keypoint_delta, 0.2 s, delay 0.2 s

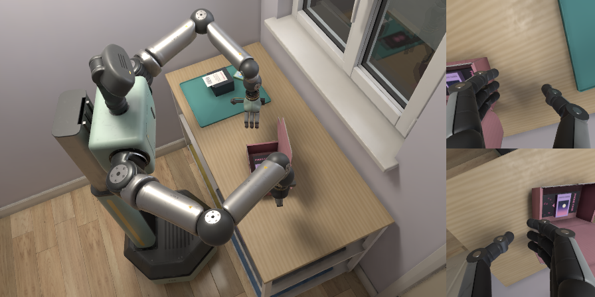R 114 1253 618, -2 98 20, -9 -20 97, 22, tips 0 -21 145, 23 19 146, 0 19 146, -23 19 147. L 42 1308 1037, 0 100 -1, 12 1 99, 74, tips 0 47 145, 23 -45 147, 0 -45 147, -23 -45 147. Base. Camera 2202, -6 83 55, 100 7 0

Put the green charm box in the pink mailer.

R500500500501501496500500505t500501500i500500500m500500500r500500500 L486500623511501502487501497t500500500i500500500m500500500r500500500 B500500500
